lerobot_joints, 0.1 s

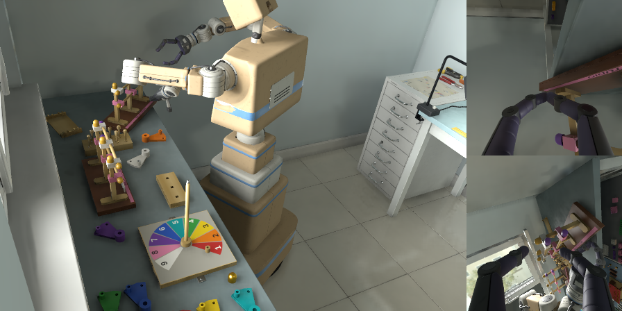R joints 97 34 -101 97 -13 3 -69, 534 -4 220, 39 84 -38, -47 -17 -87, 50, tips 0 -34 146, 0 33 147. L joints 93 27 -117 117 -28 -53 39, 477 88 47, 69 -33 -64, 44 90 0, 0, tips 0 10 142, 0 -1 142. Torso joints 378. Base. Camera -777 1424 1051, 42 -70 -58, -82 -57 9
{"right_j1.pos": 96.8, "right_j2.pos": 33.8, "right_j3.pos": -100.8, "right_j4.pos": 96.5, "right_j5.pos": -12.8, "right_j6.pos": 2.8, "right_j7.pos": -68.9, "right_grip.pos": 39, "right_thumb_x.pos": 0.0, "right_thumb_y.pos": -33.7, "right_thumb_z.pos": 146.2, "right_index_x.pos": 0.0, "right_index_y.pos": 32.6, "right_index_z.pos": 146.7, "left_j1.pos": 92.7, "left_j2.pos": 26.7, "left_j3.pos": -117.4, "left_j4.pos": 116.8, "left_j5.pos": -27.6, "left_j6.pos": -53.5, "left_j7.pos": 39.0, "left_grip.pos": 0, "left_thumb_x.pos": 0.0, "left_thumb_y.pos": 9.9, "left_thumb_z.pos": 141.8, "left_index_x.pos": 0.0, "left_index_y.pos": -0.7, "left_index_z.pos": 142.3, "t1.pos": 377.9, "forward.pos": 0.0, "left.pos": 0.0, "turn_left.pos": 0.0}

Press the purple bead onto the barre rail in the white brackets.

{"right_j1.pos": 96.8, "right_j2.pos": 33.8, "right_j3.pos": -100.8, "right_j4.pos": 96.5, "right_j5.pos": -12.8, "right_j6.pos": 2.8, "right_j7.pos": -69.0, "right_grip.pos": 40, "right_thumb_x.pos": 0.0, "right_thumb_y.pos": -33.8, "right_thumb_z.pos": 146.2, "right_index_x.pos": 0.0, "right_index_y.pos": 32.8, "right_index_z.pos": 146.3, "left_j1.pos": 92.7, "left_j2.pos": 26.7, "left_j3.pos": -117.4, "left_j4.pos": 116.8, "left_j5.pos": -27.6, "left_j6.pos": -53.5, "left_j7.pos": 39.0, "left_grip.pos": 0, "left_thumb_x.pos": 0.0, "left_thumb_y.pos": 13.9, "left_thumb_z.pos": 142.8, "left_index_x.pos": 0.0, "left_index_y.pos": -4.2, "left_index_z.pos": 144.3, "t1.pos": 377.9, "forward.pos": -0.1, "left.pos": 0.0, "turn_left.pos": 0.0}
